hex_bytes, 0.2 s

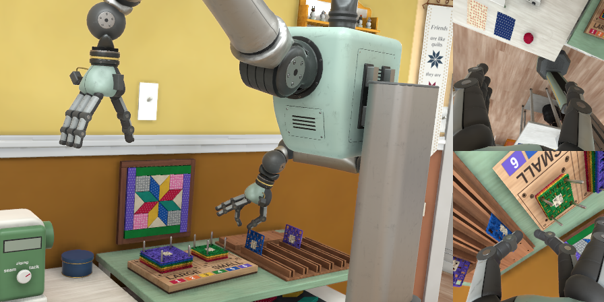R 101 497 1802, -32 94 10, -94 -30 -17, 18, tips 0 -19 145, 23 102 129, 0 17 146, -23 102 129. L -247 151 1130, 0 100 0, 63 0 78, 126, tips 0 76 145, 23 -74 147, 0 -74 147, -23 -74 147. Base. Camera 635, 1 14 99, 100 -8 0

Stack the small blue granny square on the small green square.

7627387B28C78AC68AD9F8008008008008008008008008008008008008028047FF800800800000800800800800800800800800800800800800800800800
